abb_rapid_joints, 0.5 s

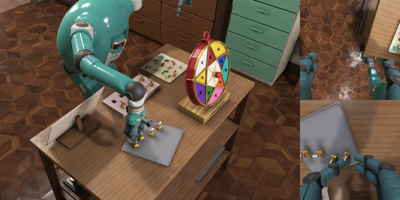R joints 119 78 -91 43 -74 94 -90, 597 -536 123, 0 1 -100, -17 -99 -1, 17, tips 0 -18 145, 12 17 147, -12 17 147. L joints 114 115 -60 122 -62 103 -51, 361 380 211, 1 0 -100, 0 -100 0, 126, tips 0 75 145, 12 -74 147, -12 -74 147. Torso joints 362. Base. Camera 1044 -1234 1090, -35 64 -68, 87 50 2
T_ROB_R: MoveAbsJ [119.2,78.3,-91.5,43.1,-73.7,93.5,-89.6], vmax, fine, tool0;
T_ROB_R: g_MoveTo 17.4;
T_ROB_R: Set_thumb [0.0,-17.8,145.3];
T_ROB_R: Set_index [11.5,16.6,146.6];
T_ROB_R: Set_middle [-11.5,16.9,147.0];
T_ROB_L: MoveAbsJ [114.4,114.6,-59.6,121.5,-62.0,103.2,-50.5], vmax, fine, tool0;
T_ROB_L: g_MoveTo 126.1;
T_ROB_L: Set_thumb [0.0,75.1,145.4];
T_ROB_L: Set_index [11.5,-74.1,146.5];
T_ROB_L: Set_middle [-11.5,-74.1,146.5];
Set_torso [361.7];
Set_base [0.0,0.0,0.0];

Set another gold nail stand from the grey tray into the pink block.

T_ROB_R: MoveAbsJ [119.4,78.5,-91.5,43.6,-73.8,93.5,-89.2], vmax, fine, tool0;
T_ROB_R: g_MoveTo 17.8;
T_ROB_R: Set_thumb [0.0,-18.1,145.3];
T_ROB_R: Set_index [11.5,15.9,146.5];
T_ROB_R: Set_middle [-11.5,17.0,146.9];
T_ROB_L: MoveAbsJ [114.4,114.8,-59.6,121.6,-62.0,103.1,-50.7], vmax, fine, tool0;
Set_base [-19.6,21.1,0.0];
